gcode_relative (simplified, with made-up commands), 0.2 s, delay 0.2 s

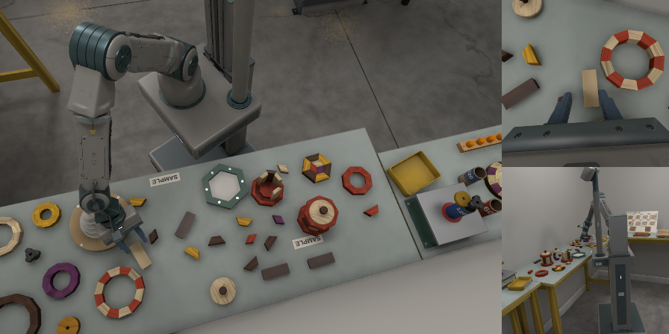R 479 353 71, 5 48 -88, 100 -6 2, 46. Base. Camera 364 645 1097, -28 -24 -93, -77 63 6

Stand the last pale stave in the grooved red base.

G91 G1 X1.0 Y-1.2 Z-2.4
